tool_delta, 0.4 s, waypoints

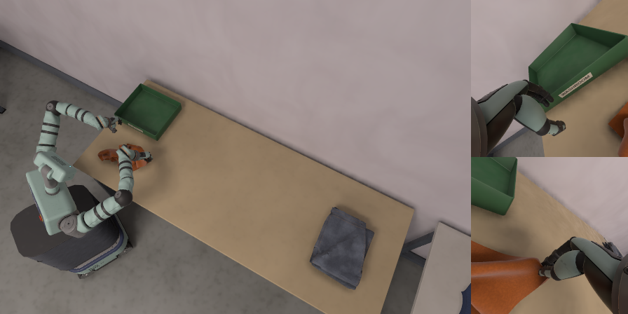R -510 1861 887, 0 100 0, 94 0 33, 0, tips 14 32 106, 18 44 106, 3 44 106. L -710 1810 1093, -1 100 -4, -30 -4 -95, 40, tips 13 -13 104, 18 -66 105, 4 -66 105. Base. Camera 2741, 2 90 44, 100 -2 0

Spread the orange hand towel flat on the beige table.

R507518499500500480500t502535481i498477488m501488493 L512498517499500497501t500500500i500500500m500500500 B500500500
